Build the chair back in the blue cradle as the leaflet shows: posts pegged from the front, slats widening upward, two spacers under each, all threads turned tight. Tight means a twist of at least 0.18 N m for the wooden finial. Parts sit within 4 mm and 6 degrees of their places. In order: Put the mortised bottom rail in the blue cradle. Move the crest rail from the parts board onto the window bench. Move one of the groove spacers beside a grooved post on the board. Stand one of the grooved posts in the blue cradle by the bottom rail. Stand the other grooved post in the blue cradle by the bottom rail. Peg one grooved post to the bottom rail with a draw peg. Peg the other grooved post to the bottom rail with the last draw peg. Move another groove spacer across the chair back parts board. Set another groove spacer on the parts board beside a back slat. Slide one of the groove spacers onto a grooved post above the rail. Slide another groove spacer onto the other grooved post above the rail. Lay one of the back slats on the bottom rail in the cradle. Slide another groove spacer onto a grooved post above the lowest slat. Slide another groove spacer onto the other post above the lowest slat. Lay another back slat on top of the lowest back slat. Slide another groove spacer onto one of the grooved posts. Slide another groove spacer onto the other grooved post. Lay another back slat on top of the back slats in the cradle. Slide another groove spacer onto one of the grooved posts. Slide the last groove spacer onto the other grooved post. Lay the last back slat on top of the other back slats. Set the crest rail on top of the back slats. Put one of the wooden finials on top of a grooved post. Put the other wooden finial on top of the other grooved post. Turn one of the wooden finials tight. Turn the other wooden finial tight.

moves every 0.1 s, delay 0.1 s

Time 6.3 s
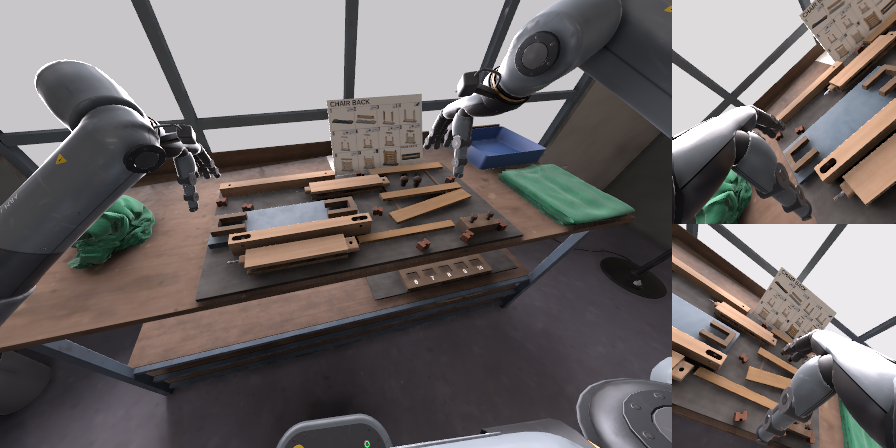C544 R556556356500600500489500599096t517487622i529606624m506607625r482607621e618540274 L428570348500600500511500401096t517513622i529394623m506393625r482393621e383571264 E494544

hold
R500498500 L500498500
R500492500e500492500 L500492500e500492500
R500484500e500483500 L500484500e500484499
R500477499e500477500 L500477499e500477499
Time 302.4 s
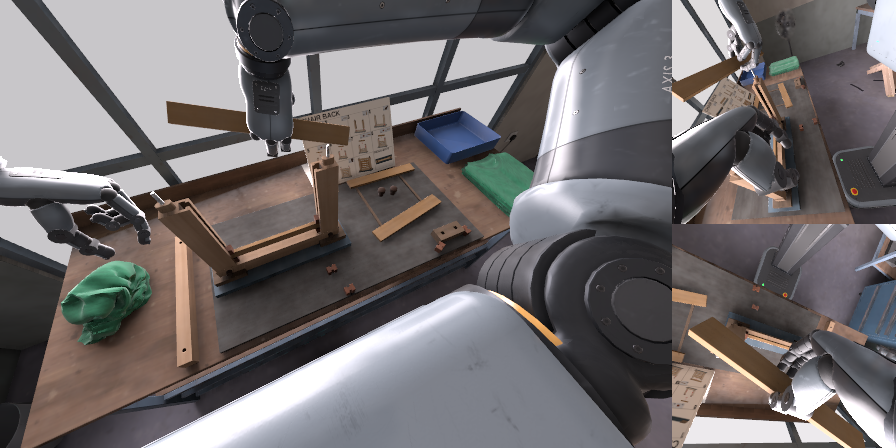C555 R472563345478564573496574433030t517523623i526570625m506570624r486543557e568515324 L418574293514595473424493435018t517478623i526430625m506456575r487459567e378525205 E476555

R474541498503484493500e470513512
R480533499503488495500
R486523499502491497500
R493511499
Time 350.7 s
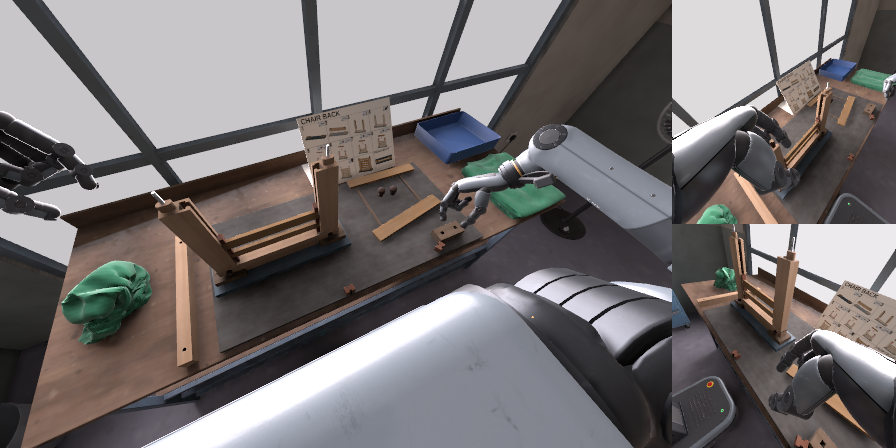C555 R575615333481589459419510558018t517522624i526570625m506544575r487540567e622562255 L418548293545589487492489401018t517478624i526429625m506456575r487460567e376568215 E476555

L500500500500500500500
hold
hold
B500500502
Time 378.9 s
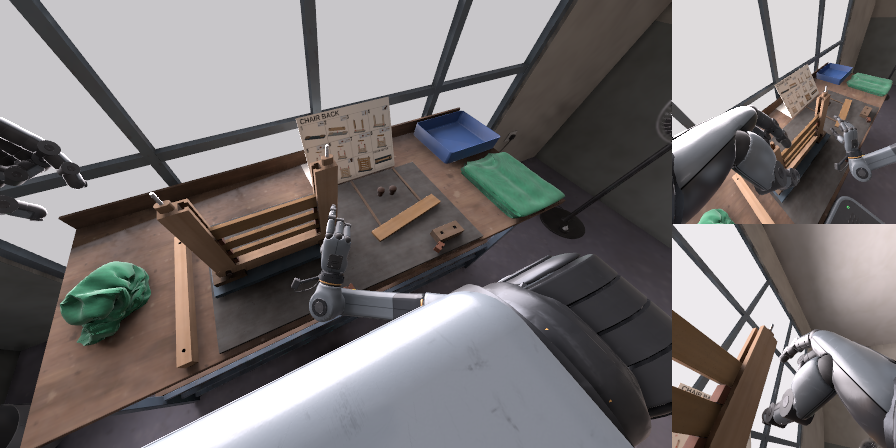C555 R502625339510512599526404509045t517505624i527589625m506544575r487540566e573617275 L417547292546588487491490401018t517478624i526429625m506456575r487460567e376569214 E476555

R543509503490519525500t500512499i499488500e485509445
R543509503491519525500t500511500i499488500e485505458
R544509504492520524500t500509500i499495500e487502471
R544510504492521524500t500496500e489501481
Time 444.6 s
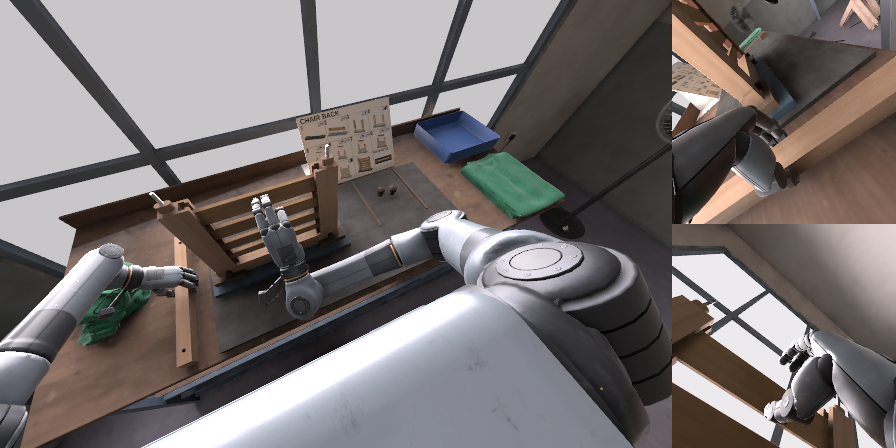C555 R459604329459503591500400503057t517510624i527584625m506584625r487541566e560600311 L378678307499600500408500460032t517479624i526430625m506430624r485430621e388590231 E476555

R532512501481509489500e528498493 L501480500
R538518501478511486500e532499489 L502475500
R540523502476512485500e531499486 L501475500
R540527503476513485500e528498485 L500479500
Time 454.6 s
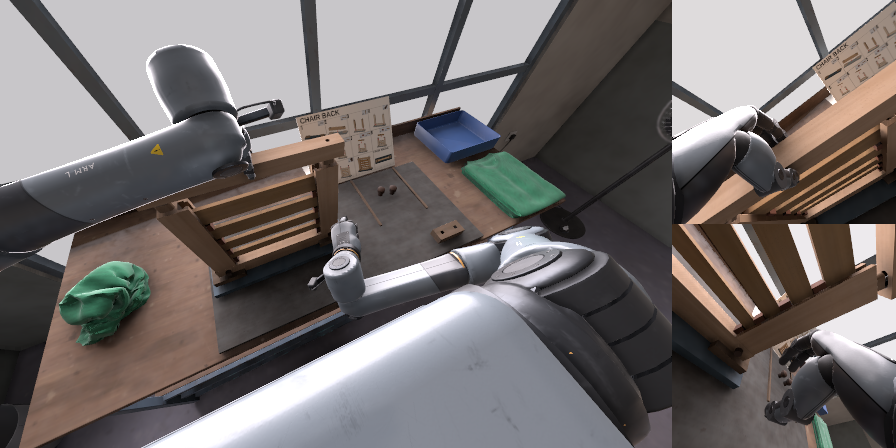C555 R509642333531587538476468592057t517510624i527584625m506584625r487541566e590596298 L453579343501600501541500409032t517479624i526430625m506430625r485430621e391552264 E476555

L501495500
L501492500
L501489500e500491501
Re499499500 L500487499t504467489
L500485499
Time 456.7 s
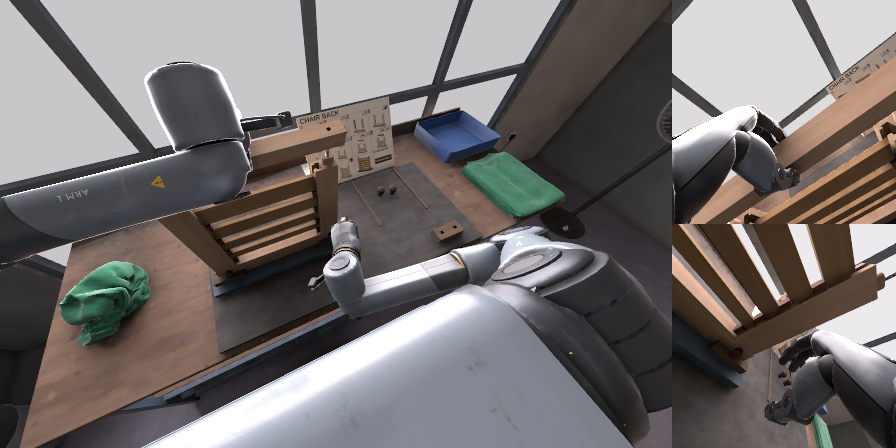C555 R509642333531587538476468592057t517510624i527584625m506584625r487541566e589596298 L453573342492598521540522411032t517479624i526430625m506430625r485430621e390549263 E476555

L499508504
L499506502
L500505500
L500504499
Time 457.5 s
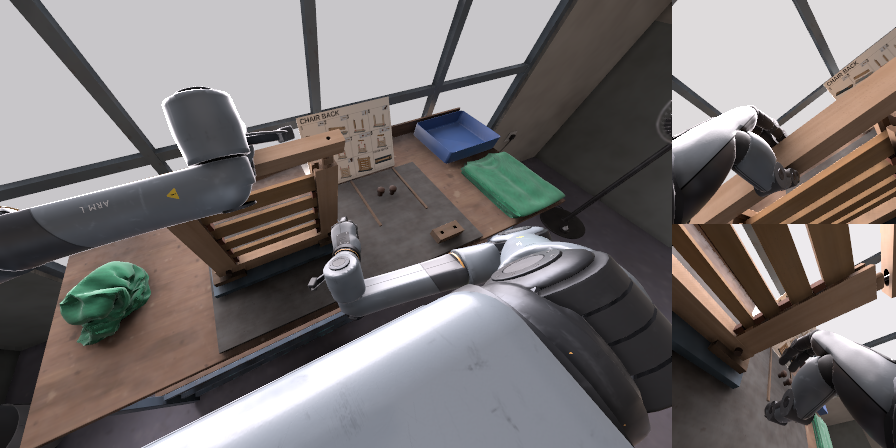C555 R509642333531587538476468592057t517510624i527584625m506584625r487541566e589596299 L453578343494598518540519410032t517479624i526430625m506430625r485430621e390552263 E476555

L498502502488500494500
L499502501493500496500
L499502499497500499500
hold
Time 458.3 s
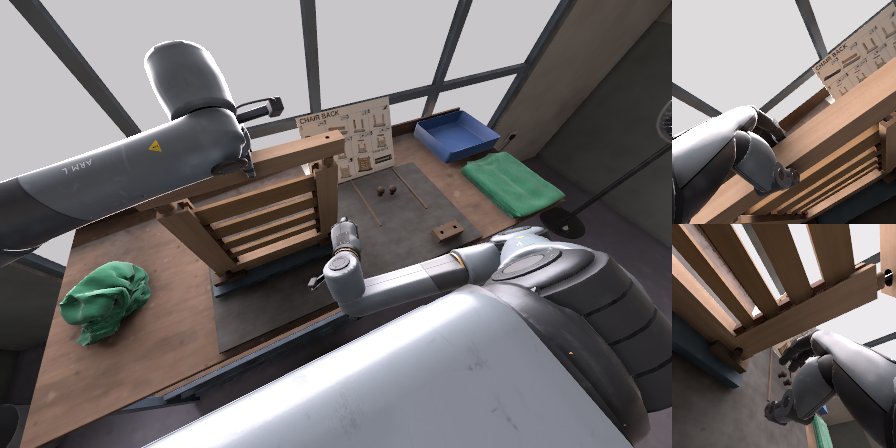C555 R509642333531587538476468592057t517510624i527584625m506584625r487541566e589596298 L453578343501600501540500409032t517479624i526430625m506430625r485430621e391551264 E476555

L500487499
L500484499
L500484499501500501500e501490502
L501486499504500502500e499490500
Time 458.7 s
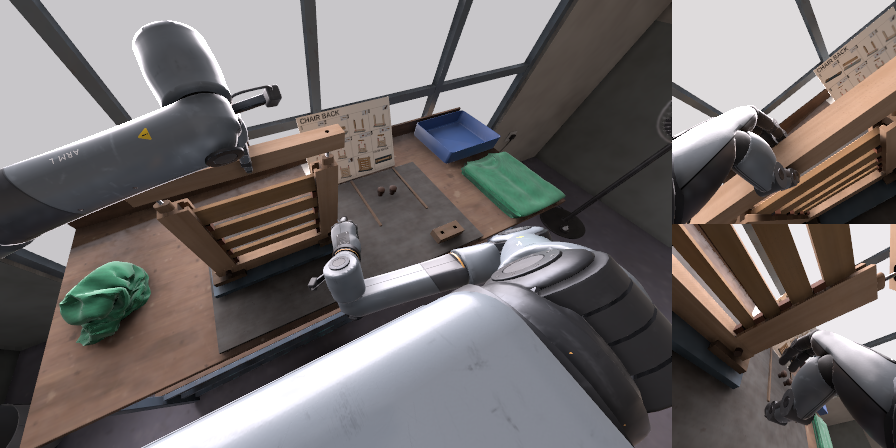C555 R509642333531587538476468592057t517510624i527584625m506584625r487541566e589596298 L453574343501600501540500408032t517479624i526430625m506430625r485430621e392549265 E476555

L501490497506500503500
L501494496509500504500
L502496496511500505500
L502498495510500505500
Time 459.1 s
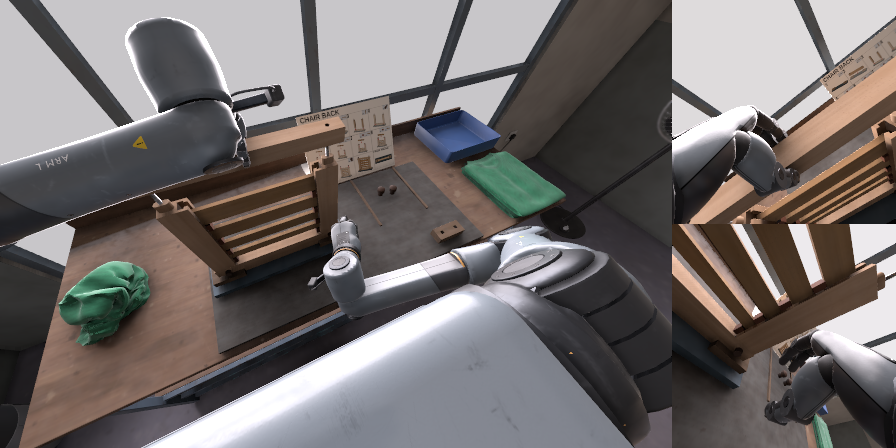C555 R509641332531587538476468592057t517510624i527584625m506584625r487541566e589595298 L453570342496599512540512409032t517479624i526430625m506430625r485430621e391546264 E476555

L501498496508500503500
L501499498504500502500
hold
hold
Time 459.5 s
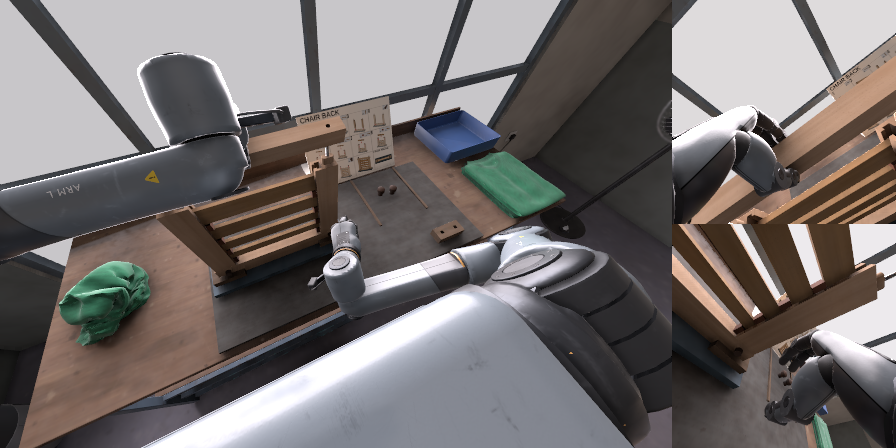C555 R509641333531587538476468592057t517510624i527584625m506584625r487541566e589595298 L453570342492597521539522411032t517479624i526430625m506430625r485430621e390547263 E476555

hold
L500501499500500499500
L500503498
L499508499500501499500
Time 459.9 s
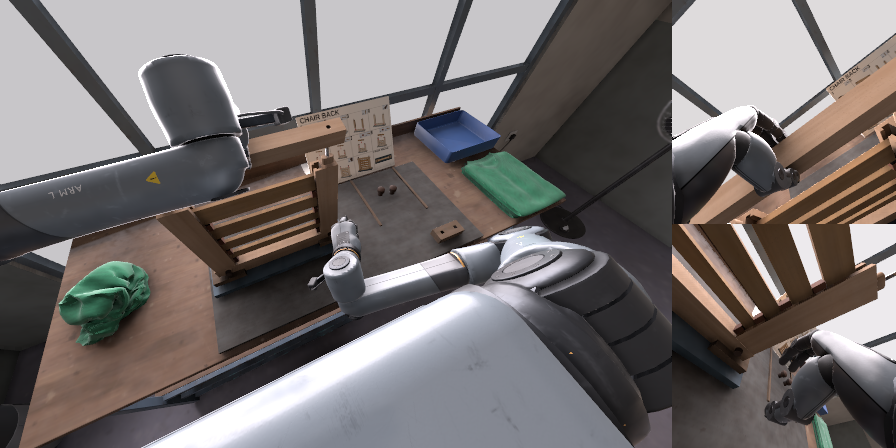C555 R509642333531587538476468592057t517510624i527584625m506584625r487541566e589595298 L453571342492598521540522411032t517479624i526430625m506430625r485430621e390548263 E476555

L499511500
L499511502
L499508503
L499506503
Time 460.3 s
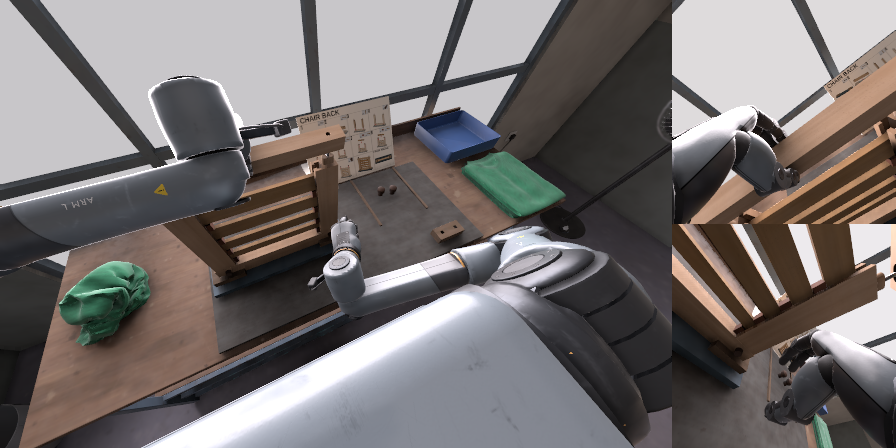C555 R509642333531587538476468592057t517510624i527584625m506584625r487541566e590595298 L453576342493598521539522410032t517479624i526430625m506430625r485430621e389550262 E476555

L500504501
L500504499
L500504499
L499502500495500498500
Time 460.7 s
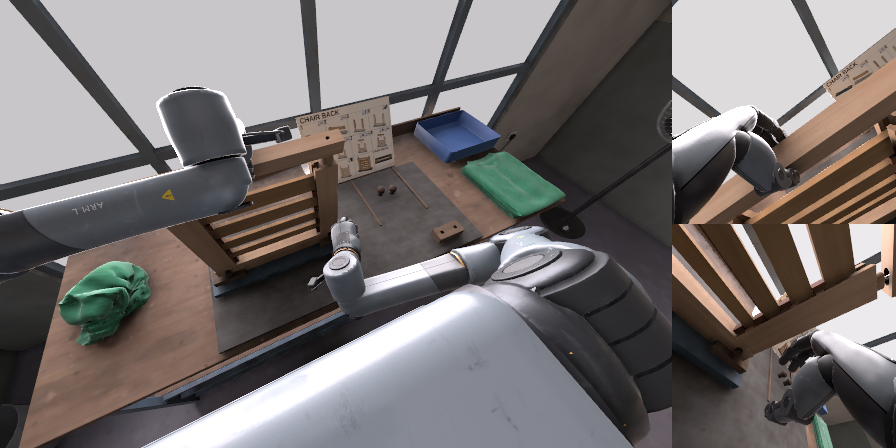C555 R509642333531587538476468592057t517510624i527584625m506584625r487541566e589595298 L452578343493598521539522410032t517479624i526430625m506430625r485430621e389551262 E476555

L499500501489500495500
L500498502487500494500e503494504
L501498502488500494500
L501497501492500496500
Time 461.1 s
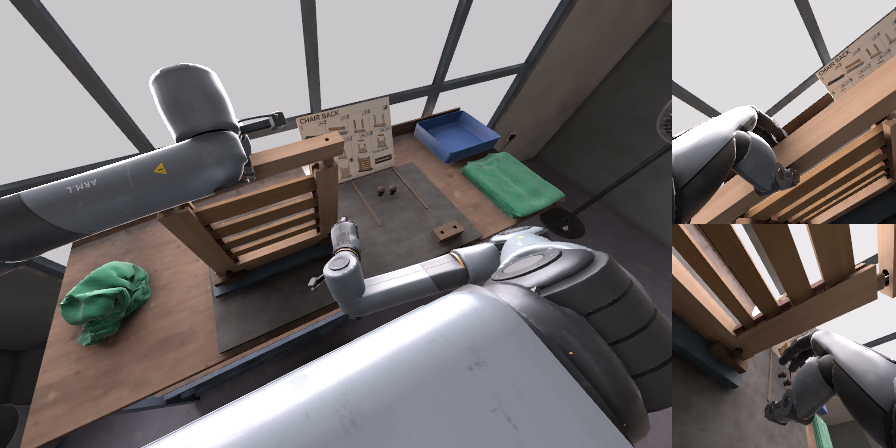C555 R509642333531587538476468592057t517510624i527584625m506584625r487541566e589596298 L452580343500600506540505408032t517479624i526430625m506430625r485430621e390552263 E476555

L501498499
hold
hold
L501500500
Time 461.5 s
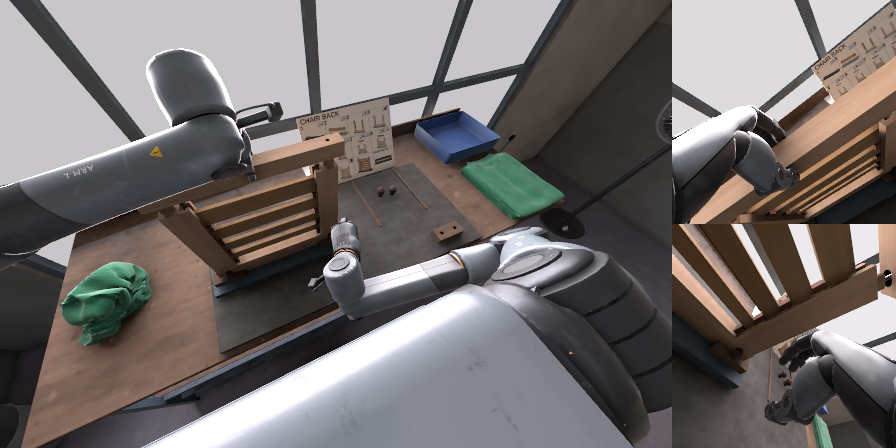C555 R509643332531587538476469592057t517510624i527584625m506584625r487541566e589596298 L453580343502600501540500408032t517479624i526430625m506430625r485430621e391551264 E476555

L501502500
L501504500
L500506499
L500508499
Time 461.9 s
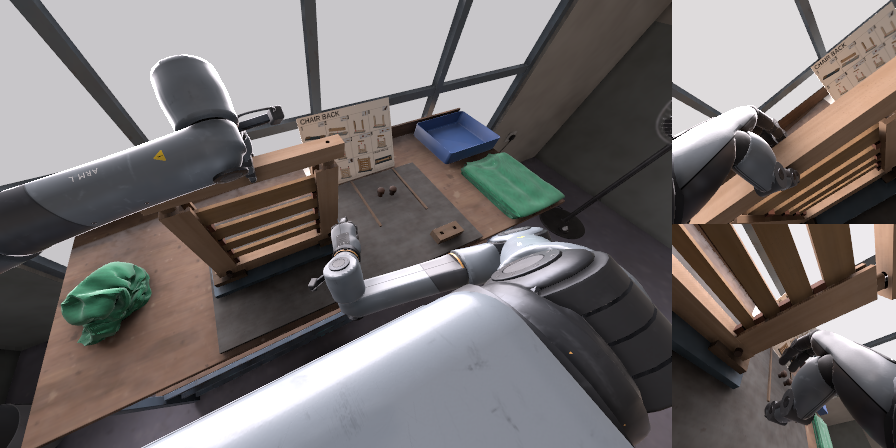C555 R509643333531587538476468592057t517510624i527584625m506584625r487541566e589596298 L453582343502600501540500408032t517479624i526430625m506430625r485430621e391552264 E476555

L500508500
L501508500
L501506500
L501505499
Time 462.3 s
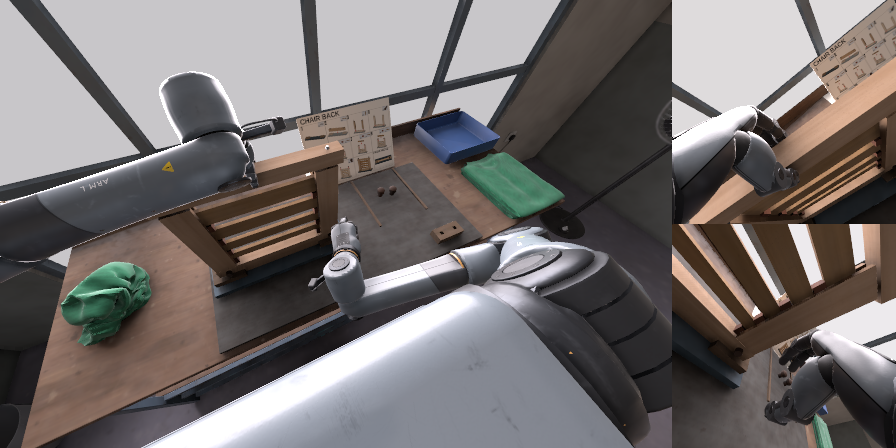C555 R509643333531587538476468592057t517510624i527584625m506584625r487541566e589596298 L453586343502600501540500408032t517479624i526430625m506430625r485430621e391554263 E476555

L501503499
L501501500500500501500
hold
L501501500500500500500
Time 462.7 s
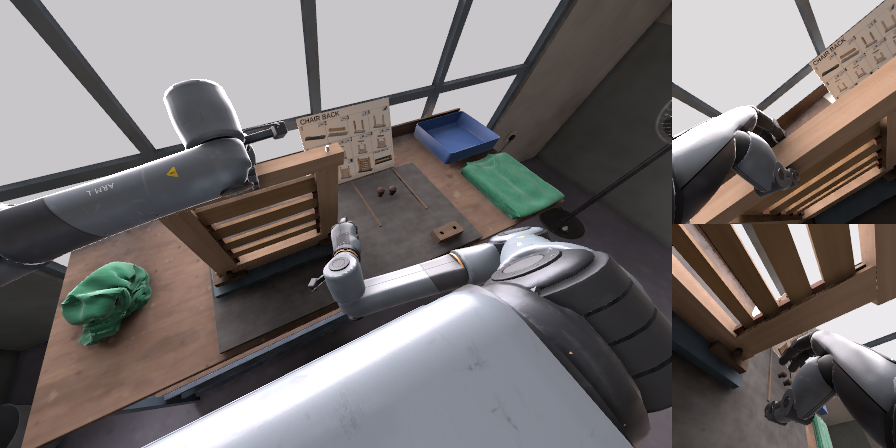C555 R509643333531587538476468592057t517510624i527584625m506584625r487541566e589596298 L453587343501600501540500408032t517479624i526430625m506430625r485430621e391555263 E476555

hold
R501500502t500503500i500497500m500497500 Lt502475493i499514496m500508497r500504499
R505500510499501501500t500505500i500495500m500495500 Lt501491498i500505499m500503499r500501500
R511499521497501503500m500495500 Lt500501500i500499500m500499500r500499500
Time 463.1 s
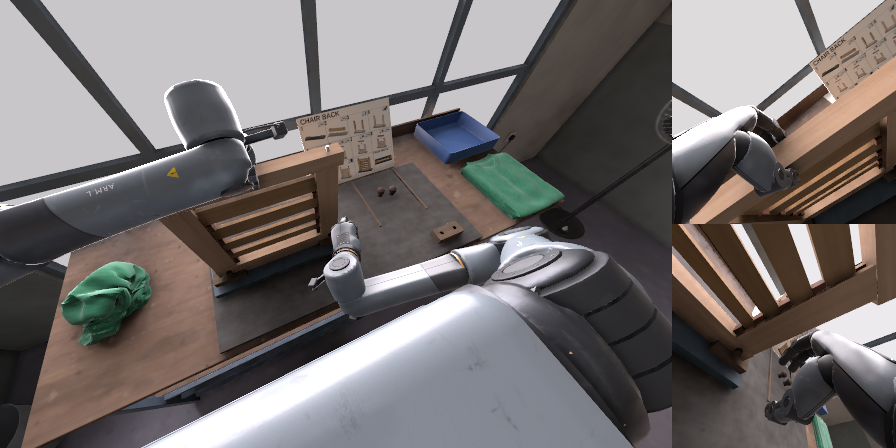C555 R510643333531587538476469592055t517511624i527582625m506582625r487541566e590596298 L453587343502600501540501408032t517479624i526430625m506430624r485430621e391555263 E476555

R517499535495502504500t500504500i500496500m500496500 Lt500501500r500498500
R522499545494502506500t500503500i500498500m500498500 Lt500501500i500498500m500498500r500498500
R525499551494502507500t501510499i500495499m500496499r500500498 L500501500t500502500i500498500m500498500r500497500
R526499552493502507500t500501500i500499500m500499500r500499500e517469506 L500500500t500505500i501495500m500494500r500495500
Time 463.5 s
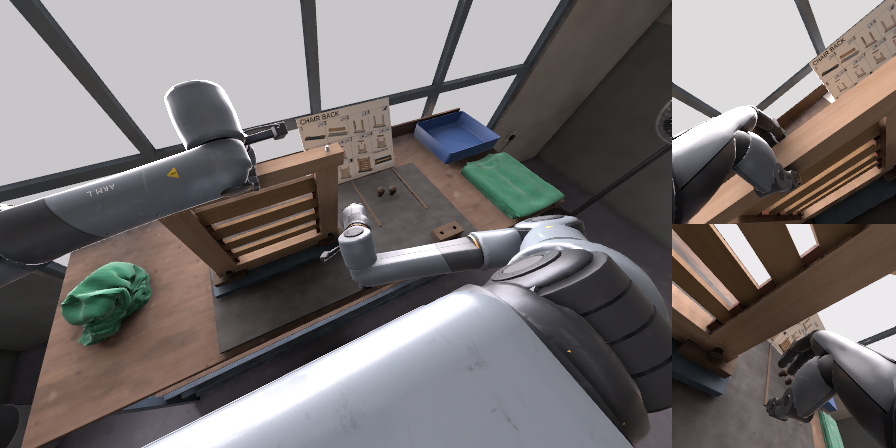C555 R517643349526592531480474595046t517516624i526578625m506578625r487541566e596588299 L453587343502600501540500408037t517481624i526428625m506428625r485428621e391555263 E476555

R525500552493502507500t500506499i500496499m500496499r500500499e513472507 L499494500t500509500i501490500m500489500r499490500e501495500
R525502552494502507500t500497500i500501500m500501500r500500501e508477506 L499486500m500491500r499491500e500491501
R525505552494502507500t500497500 L499479500t500504500e500489501
R525507552494502507500i500502501m500502501 L500475499e500488501
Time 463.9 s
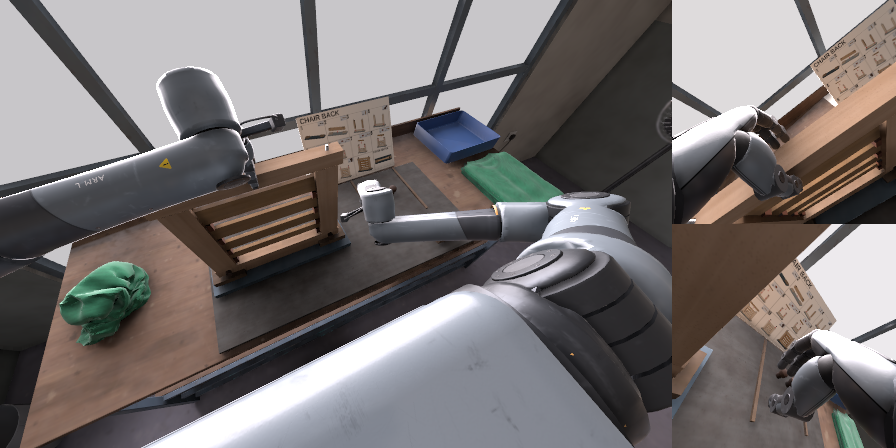C555 R527644371518596520485483597039t517520623i526575624m506575624r487540566e601575302 L453583343502600501540500408055t517489624i527419625m506418625r484418621e390553263 E476555

R525511551494502507500 L500477499
R524515549494502506500 L500484500
R523518548494502506500 L499491501
R522522547494502506500 L499497500
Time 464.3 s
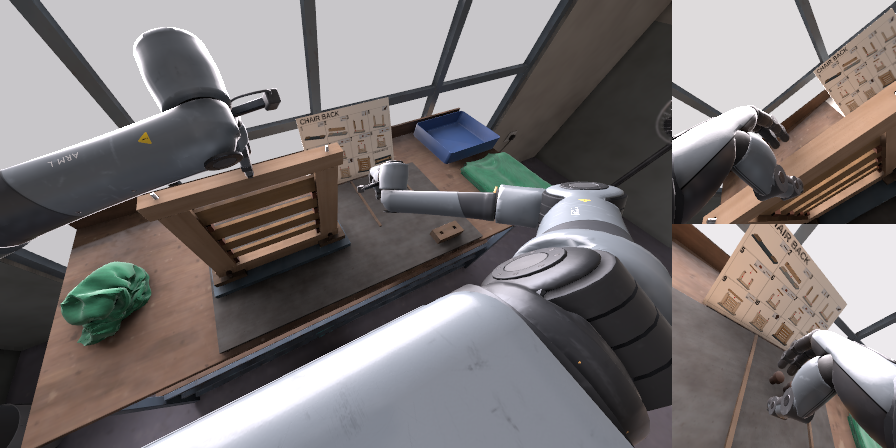C555 R537650392509599510489491599044t517517623i526577625m506577625r487540566e599573306 L452575343502600501540500408056t517490624i527418625m506417625r484417621e391549264 E476555

R521526545494502506500
R519526540495502505500
R515522531497501504500
R511517522498501502500
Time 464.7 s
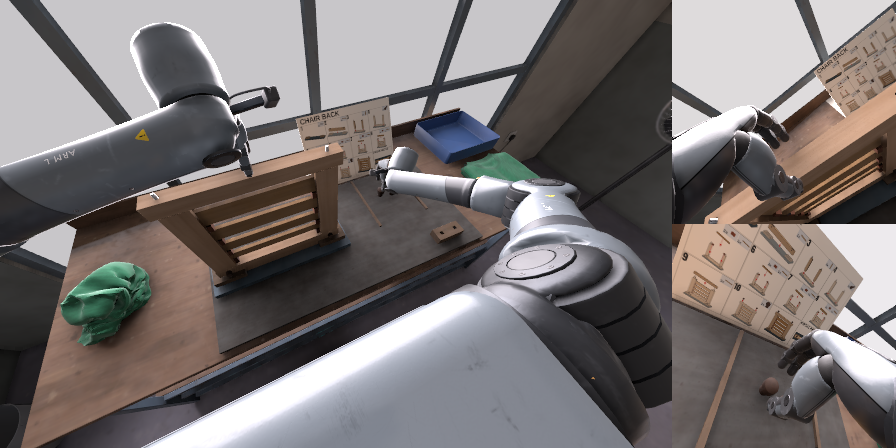C555 R545660411500600501493499600044t517516623i526577625m506577625r487540566e590578312 L452575343502600501540500408056t517490624i527418625m506417625r484417621e391548264 E476555

R505510511
R501504502
hold
hold
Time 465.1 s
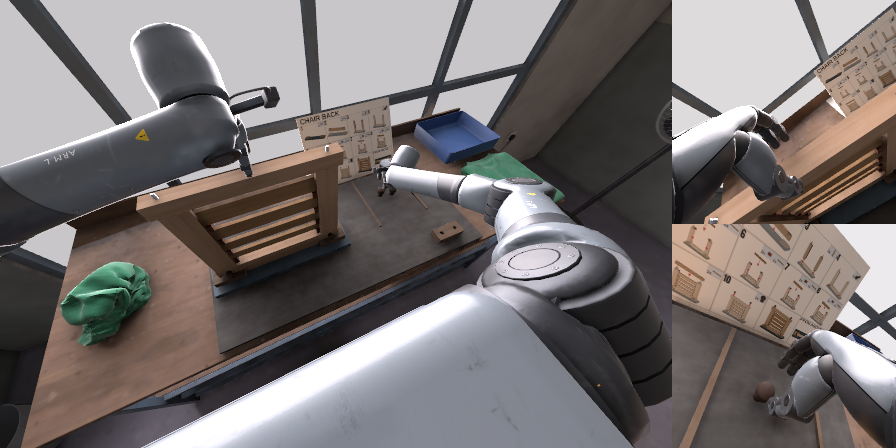C555 R547664415499600499493501600044t517516623i526577625m506577625r487540566e584580315 L452575343502600501540500408056t517490624i527418625m506417625r484417621e391548264 E476555

hold
hold
R499501500
hold
hold
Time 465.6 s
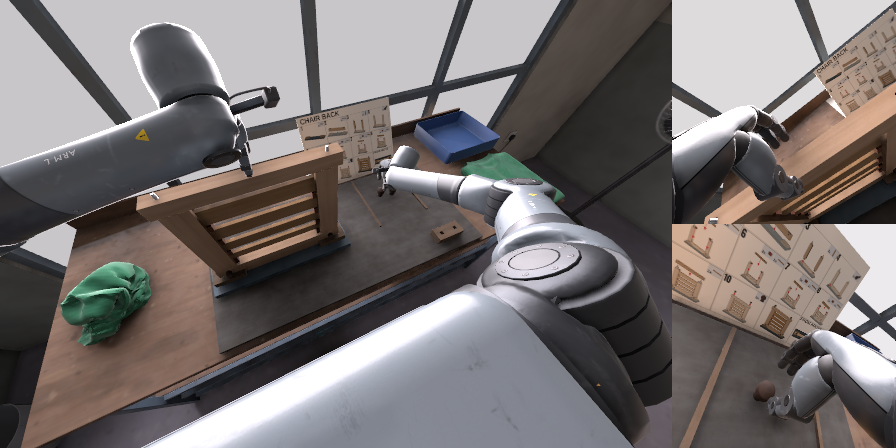C555 R547664415499600499494501600044t517516623i526577625m506577625r487540566e584580315 L452575343502600501540500408056t517490624i527418625m506417625r484417621e391548264 E476555

hold
R499505500
R499510499
R499514499
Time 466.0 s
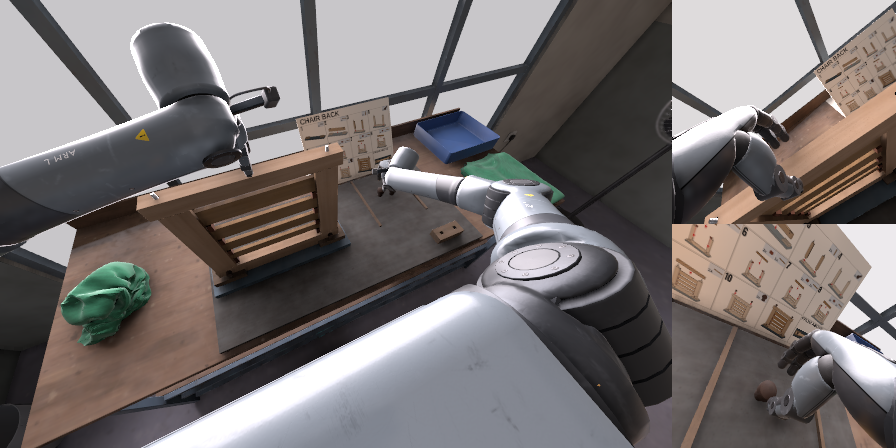C555 R547666415499600499493501600044t517516623i526577625m506577625r487540566e583581315 L452575343502600501540500408056t517490624i527418625m506417625r484417621e391548264 E476555

R500516500
R499516500500499501500
R500514500
R500511500
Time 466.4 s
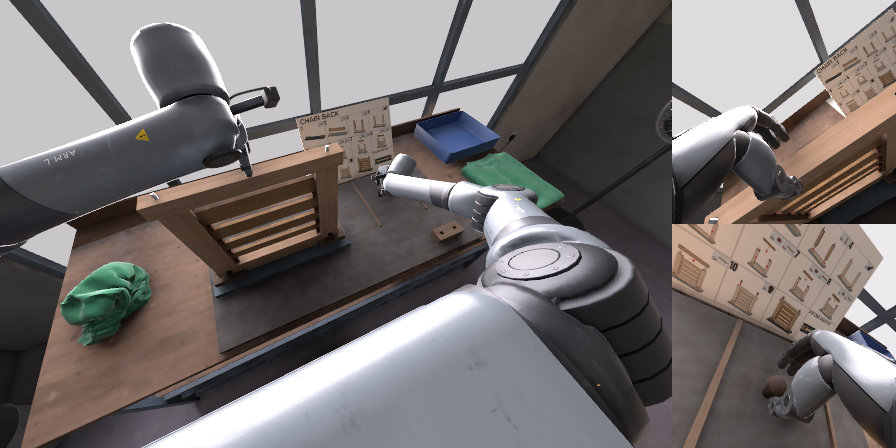C555 R547672415498600499493501600044t517516623i526577625m506577625r487540566e580584315 L452575343502600501540500408056t517490624i527418625m506417625r484417621e391549264 E476555

R500508499
hold
hold
hold
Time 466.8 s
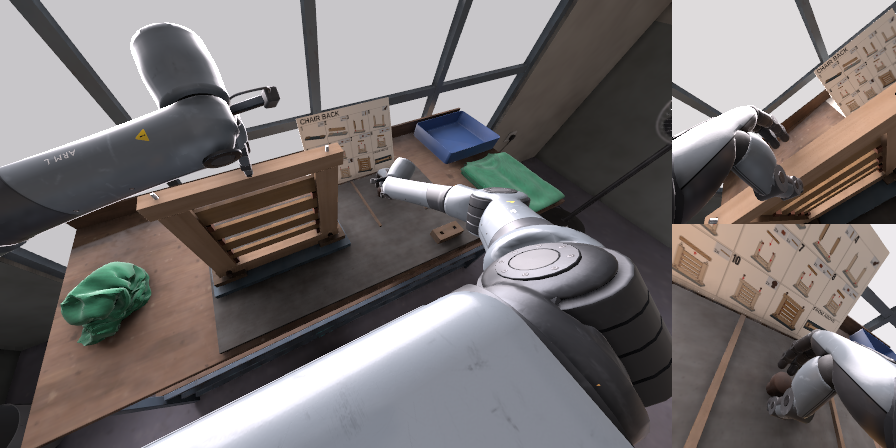C555 R547675415498600499493501600044t517516623i526577625m506577625r487540566e578586315 L452575343502600501540500408056t517490624i527418625m506417625r484417621e391548264 E476555

R500500500
Rt500503501i500497500m500497500
Rt500505501i499494500m500495500
Rt500505500m500495500
Rt500506500i499494500m500495500
Rt500506500i499494500m500495500
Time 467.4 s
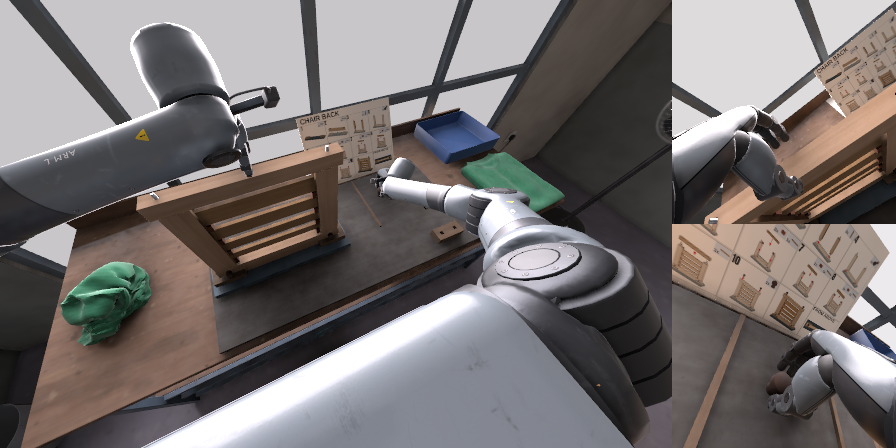C555 R547675415498600499493501600035t517520624i526572625m506573625r487540566e578586315 L452575343502600501540500408056t517490624i527418625m506417625r484417621e391548264 E476555

Ri499494500m500494500
Rt500505500i499494500m500494500
Rt500500499i500499500m500494500
Rt500507498i500496499m500498499
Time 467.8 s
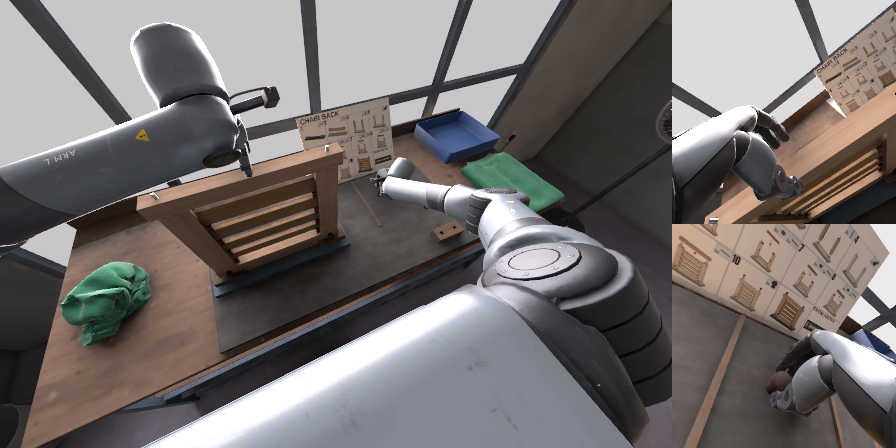C555 R547675415498600499493501600027t517524624i525567625m506567625r487540566e577586315 L452575343502600501540500408056t517490624i527418625m506417625r484417621e391548264 E476555

Rt501516496i499493497m500496497r500500498
Rt502522494i499490497m500493496r500500497
hold
Rm500492497r500500497
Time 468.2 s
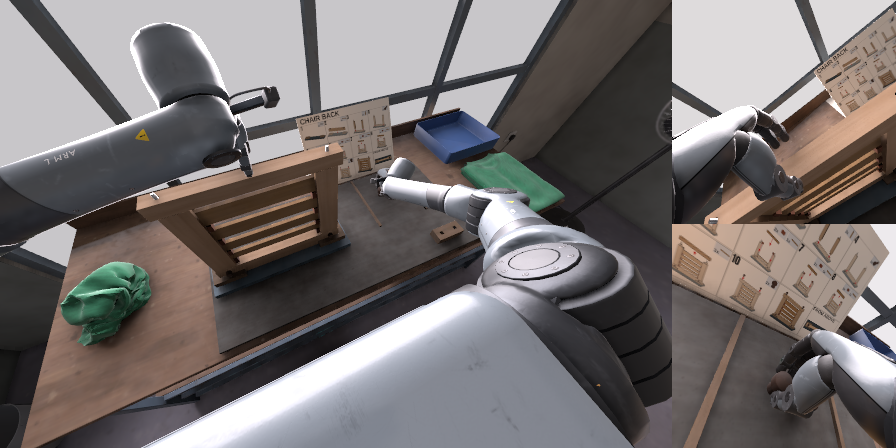C555 R547675415498600499493501600024t516525623i525566625m506566624r487540565e577586315 L452575343502600501540500408056t517490624i527418625m506417625r484417621e391549264 E476555

Ri499489497r500500497
Rm500491497
Rt503520495r500500497
hold
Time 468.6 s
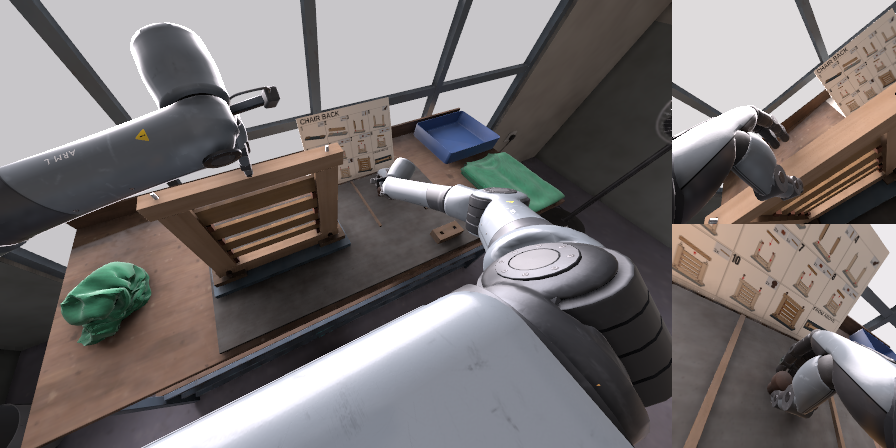C555 R547675415498600499493501600024t516526623i525566625m506566624r487540561e577586315 L452575343502600501540500408056t517490624i527418625m506417625r484417621e391548264 E476555

Rt503521494r500501497
Ri499488497
R500499500
Rt504521494r500501499
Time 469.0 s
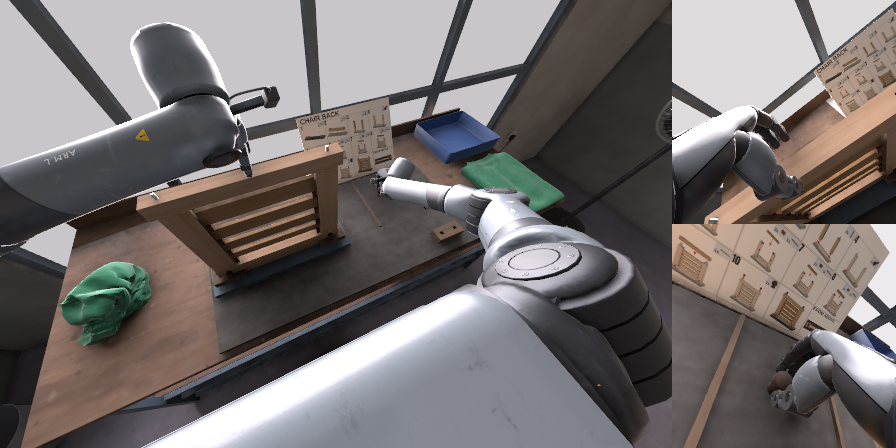C555 R547675415498600499493501600024t516526623i525566625m506566624r487541558e577586315 L452575343502600501540500408056t517490624i527418625m506417625r484417621e391548264 E476555

R501499500
hold
hold
hold
R500494500 L496491502
